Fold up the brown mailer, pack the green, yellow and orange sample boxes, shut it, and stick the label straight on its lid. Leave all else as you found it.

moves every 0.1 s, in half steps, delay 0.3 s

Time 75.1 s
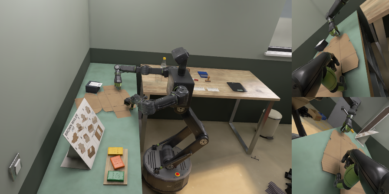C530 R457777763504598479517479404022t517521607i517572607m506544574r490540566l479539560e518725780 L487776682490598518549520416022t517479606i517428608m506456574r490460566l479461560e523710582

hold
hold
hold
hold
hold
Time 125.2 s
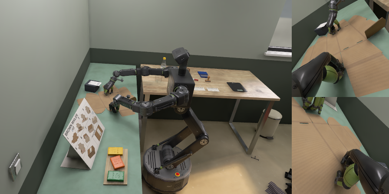C530 R433782738499600499436498423012t517528607i517567608m506543574r490540566l479539560e518728779 L461778665514599508554499416000t514455621i522447626m503453624r487450621l472411609e519716589

Rt500498501
L508506504500498498500
hold
L508506502
L508506502
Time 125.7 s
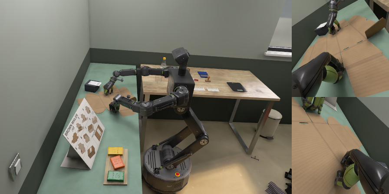C530 R433782738499600499436498423012t517528606i517566608m506543574r490540566l479539560e518728779 L461778665514599509554500416000t514455621i522447625m503453624r487450621l472411609e520716589

Rt500499501
L506506504
L508506504500498498500
hold
Rt500500502 L506506502
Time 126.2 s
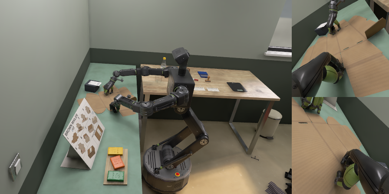C530 R433783738499600499436498423013t517527606i517566608m506543574r490540566l479539560e518728779 L462778665514599509555500416000t514455621i522447625m503453624r487450621l472411609e520716589

L506506502
L506506502
L506506502500498498500
L506506502
Ri499504504 L508506502
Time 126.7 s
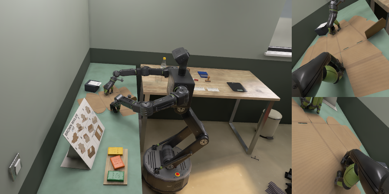C530 R433782738499600499436499423012t517528606i517566608m506543574r490540566l479539560e518728779 L463778666514599509556500417000t514456621i522447625m503453624r487450621l472411609e520716588

hold
hold
L508506502498498498500
hold
L506506502
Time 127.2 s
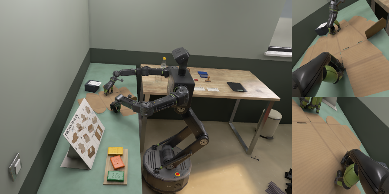C530 R433782738499600499436499423012t517528606i517566608m506543574r490540566l479539560e518728779 L463778666514599509557500418000t514456621i522447625m503452624r487450621l472411609e520716588

Rt500498501 L506508502
hold
hold
hold
hold
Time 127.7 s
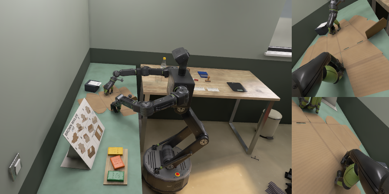C530 R433783738499600499436498423012t517528606i517566608m506543574r490540566l479539560e518728779 L464778666514599509557500418000t514456621i522447625m503453624r487450621l472411609e520715587

L510506504500498498500
L514506507500496498500
L516506507500496498500
Ri498505504 L516508507500496498500
L516508509500496498500
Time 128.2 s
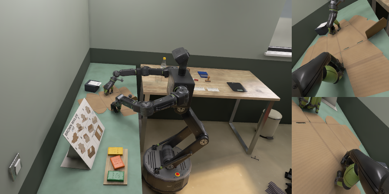C530 R433783738499600499436499423012t517527606i518566607m506543574r490540566l479539560e518728779 L465778666514599509558500419000t514456621i522447625m503452624r487450621l472411609e521715587

Rt500499502 L516506509500496498500
L518506509500496498500
Rt500500502 L516506507500496498500e500490498
L516508507500496498500
L516508507500496498500
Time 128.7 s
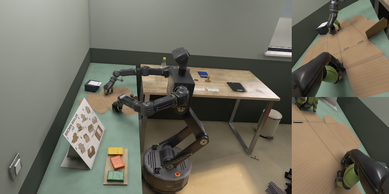C530 R433783739499600499436499423012t517527606i517566608m506543574r490540566l479539560e518728779 L468778668513599510561500421000t514456621i522447625m503453624r487450621l472411609e521714586

Rt501499501 L516506507498496496500
L514508507498496498500
L516508509500496498500
L518506507500496498500
Ri499504503 L516506505500496498500
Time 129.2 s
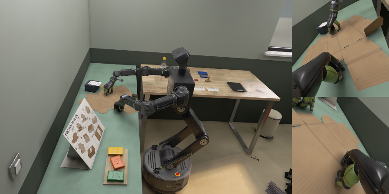C530 R433782739499600499436499423012t516529606i517567608m506543574r490540566l479539560e518728779 L470778669513599510564499423000t514456621i522447625m503452624r487450621l472411609e521712585

L514508505500496498500
L514508507500494498500
Rt502498502 L516508507
L516508507500496498500t500501500
L516508507500496498500
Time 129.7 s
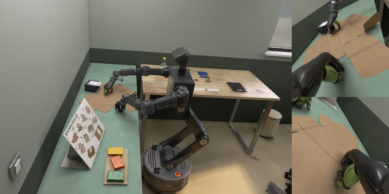C530 R433783739499600499436499423012t517528606i517567608m506543574r490540566l479539560e518728779 L473778671512599511567500426000t514456621i522447625m503453624r487450621l472411609e521710585

Ri499503504 L516508507500496498500
L514508507500496498500
Rt502498503 L516508507500494498500t499500500
L514508507
L510508504
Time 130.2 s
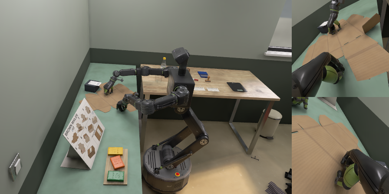C530 R433783739499600499436499423012t517528606i517566607m506543574r490540566l479539560e518728779 L476778673512599512570500429000t514456621i522447625m503453624r487450621l472411609e522710585

hold
hold
L497506512
R508524498 L487506525500504498500
R508518498t503498502i499504503 L481506531500506498500
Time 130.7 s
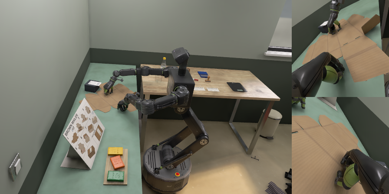C530 R433782739499600499436499423012t517528606i517566608m506543574r490540566l479539560e518728779 L478778674511599512572500431000t514456621i522447625m503453624r487450621l472411609e521710585

R510508498 L481504527500506498500
R514494499 L497504518
R516482499 L516504507e498498504
R520476499t499500500 L526504503e502496496
R522478499t498501499i500499499 L528504501e502500496
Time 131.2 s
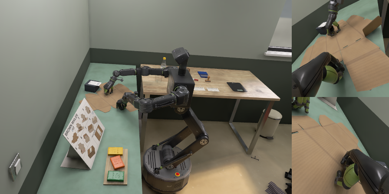C530 R433782739500600500436500423013t519527607i517568609m506543574r490540566l479539560e519727780 L474778680513599511569499428000t514457621i522447625m503454623r488451620l472411609e518711591

R522488501t498501498i501497497 L530506499e502502496
R520494501i501497497 L530506501
R520494499 L536508504
R522496501 L542508508
R524498501i500499500 L545510512
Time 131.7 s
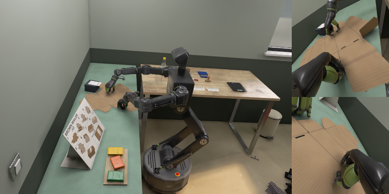C530 R437779740500600500436500423014t518527607i517569610m506543574r490540566l479539560e521726785 L477778680512599511570500428000t514456621i521447625m503451625r487450621l472411609e519709589

R522496503 L547508516
R522496505 L553510518t500497499i501504499m500501500
R524496505 L557510521t501487495i501510496m501503498
R524496505 L561510527t503477489i501519492m501506496l501500500
R524498505 L563510529t503475487i501523491m501507496
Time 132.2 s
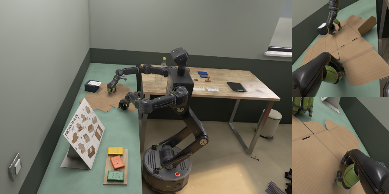C530 R442778739500600500436501423013t518527606i517566608m506543574r490540566l479539560e526726790 L480778678510599511571500430000t514457621i519443626m502450626r487450621l472411609e520709586

R524498505 L569508531t501488494i502521493m501505498
R526496505 L571510531t500501500i505517495m501500500l500499500
R524496507e506494506 L572512535t499510504i507515497m501497502
R522496507 L574512539t498514506i507516497l500499499
R516496507 L572512541
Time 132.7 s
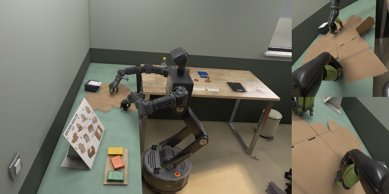C530 R447779739501600500436501423013t517527606i517566608m506543574r490540566l479539560e530726794 L484777677508599510573501432000t515442616i514434628m503454623r487450621l472411609e522710584

hold
hold
hold
hold
hold
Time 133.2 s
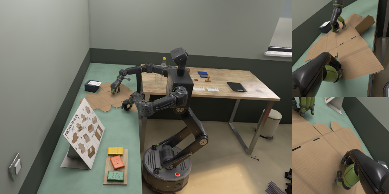C530 R450779739500600501436501423013t517527606i517566608m506543574r490540566l479539560e531725796 L486777675507599510575502434000t516451620i513425628m504452625r487450621l472413610e522711584

R508496506
R508496510 Lt497504501
R507496512
Lt497503501i500506498
hold
